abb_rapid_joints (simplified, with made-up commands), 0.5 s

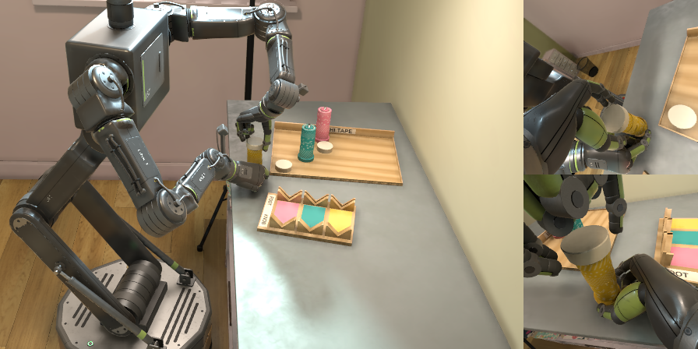R joints 44 29 -91 113 -2 -46 119, 364 90 13, -6 71 -70, 100 8 0, 29, tips 16 17 124, 16 77 126, 6 45 63, -10 43 56, -22 42 51. L joints 95 17 -108 93 119 -101 -139, 362 95 129, 0 0 -100, 85 -53 0, 63, tips 15 -7 124, 24 -84 126, 6 -85 126, -10 -41 58, -22 -40 54. Torso joints 410. Base. Camera 646 -1457 1081, -14 82 -56, 98 20 5
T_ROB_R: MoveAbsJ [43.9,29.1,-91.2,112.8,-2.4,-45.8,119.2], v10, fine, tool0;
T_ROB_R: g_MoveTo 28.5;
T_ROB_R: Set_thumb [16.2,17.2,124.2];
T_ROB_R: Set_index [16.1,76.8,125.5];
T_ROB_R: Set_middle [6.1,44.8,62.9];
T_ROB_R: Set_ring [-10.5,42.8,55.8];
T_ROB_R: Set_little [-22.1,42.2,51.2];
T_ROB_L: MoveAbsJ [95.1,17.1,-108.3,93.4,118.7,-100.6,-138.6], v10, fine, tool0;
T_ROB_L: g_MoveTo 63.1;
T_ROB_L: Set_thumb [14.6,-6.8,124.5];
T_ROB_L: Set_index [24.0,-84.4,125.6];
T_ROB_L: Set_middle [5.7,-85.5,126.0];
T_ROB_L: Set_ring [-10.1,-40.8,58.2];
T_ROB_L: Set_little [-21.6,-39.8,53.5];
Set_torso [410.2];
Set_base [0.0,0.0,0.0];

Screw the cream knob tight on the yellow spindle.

T_ROB_R: MoveAbsJ [44.0,29.0,-91.3,112.8,-2.3,-45.8,119.2], v10, fine, tool0;
T_ROB_R: g_MoveTo 13.3;
T_ROB_R: Set_thumb [17.8,47.3,116.2];
T_ROB_R: Set_index [18.7,47.4,117.2];
T_ROB_R: Set_middle [6.1,44.8,62.8];
T_ROB_R: Set_ring [-9.8,42.4,56.0];
T_ROB_R: Set_little [-21.4,41.3,51.9];
T_ROB_L: MoveAbsJ [94.6,18.5,-107.7,92.9,120.3,-98.9,-133.9], v20, fine, tool0;
T_ROB_L: g_MoveTo 61.9;
T_ROB_L: Set_thumb [14.5,-7.9,124.5];
T_ROB_L: Set_index [24.1,-85.5,125.5];
T_ROB_L: Set_middle [6.2,-85.2,125.5];
T_ROB_L: Set_ring [-10.1,-40.4,63.1];
T_ROB_L: Set_little [-20.9,-38.7,58.6];
Set_base [0.0,0.1,0.0];
